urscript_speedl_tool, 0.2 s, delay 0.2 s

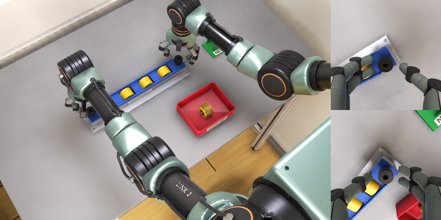R 74 1050 687, 0 100 0, 98 0 -20, 45, tips 0 -33 145, 12 29 146, -12 30 146. L -195 1048 497, 0 100 0, -100 0 -3, 46, tips 0 33 145, 12 -31 146, -12 -30 147. Base. Camera 1127, 3 90 43, 100 -3 0

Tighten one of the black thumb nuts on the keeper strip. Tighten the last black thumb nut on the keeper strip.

speedl(in_tool([-0.001, -0.001, -0.137, 0.00, 0.00, 0.00]), a=5) # right
rq_move(113) # right
set_thumb([0.000, 0.000, 0.000]) # right
set_index([0.000, 0.000, 0.000]) # right
set_middle([0.000, 0.005, -0.002]) # right
speedl(in_tool([0.003, 0.000, -0.134, 0.00, 0.00, 0.00]), a=5) # left
rq_move(114) # left
set_thumb([0.000, 0.000, 0.000]) # left
set_index([0.000, 0.000, 0.000]) # left
set_middle([0.000, 0.000, 0.000]) # left
set_base([0.000, 0.000, 0.00])
